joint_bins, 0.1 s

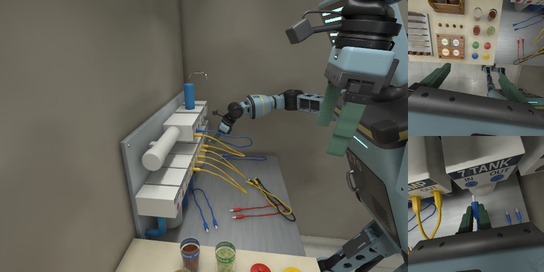R joints 105 66 -90 82 77 -51 21, 628 -489 181, 53 0 -85, 0 -100 0, 13. L joints 19 128 44 103 -45 102 -151, 356 331 561, 13 -2 -99, -17 -99 0, 110. Torso joints 431. Base. Camera 496 687 693, 15 -91 -38, -99 -15 -3

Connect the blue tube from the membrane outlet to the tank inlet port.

128 128 128 128 128 128 128 1 128 128 128 128 128 128 128 255 128 128 128 128
